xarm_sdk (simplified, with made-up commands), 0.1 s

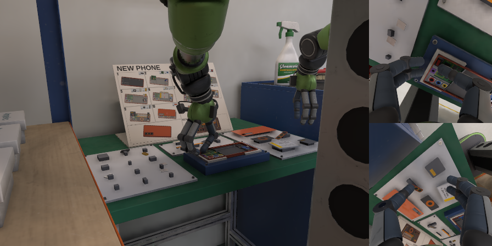R 297 -292 87, 0 0 -100, -87 50 0, 65, tips 0 -42 146, 12 40 147, -12 40 147. L 308 89 26, -5 16 -99, 33 -93 -17, 23, tips 0 22 130, 12 -19 131, -12 -19 130. Base. Camera -282 428 271, 87 -44 -23, -46 -89 -2
right.set_servo_cartesian([297.3, -291.9, 86.7, -179.9, 0.1, -120.0])
right.set_gripper_position(438)
right.move_thumb(0.0, -41.8, 145.5)
right.move_index(11.5, 40.3, 146.7)
right.move_middle(-11.5, 40.2, 146.7)
left.set_servo_cartesian([308.1, 88.6, 26.5, -170.2, -0.2, 19.6])
left.set_gripper_position(158)
left.move_thumb(0.0, 21.6, 129.7)
left.move_index(11.5, -19.3, 130.9)
left.move_middle(-11.5, -18.6, 130.4)
base.move(0.0, 0.0, 0.0)

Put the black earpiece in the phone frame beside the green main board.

right.set_servo_cartesian([297.6, -291.5, 86.8, -179.9, 0.1, -120.0])
right.set_gripper_position(440)
right.move_thumb(0.0, -42.1, 145.6)
right.move_index(11.5, 40.1, 146.7)
right.move_middle(-11.5, 40.4, 146.4)
left.set_servo_cartesian([308.5, 89.4, 30.3, -170.0, -0.2, 19.6])
left.set_gripper_position(149)
left.move_thumb(0.0, 19.8, 129.3)
left.move_index(11.5, -19.2, 131.0)
left.move_middle(-11.5, -18.2, 130.3)
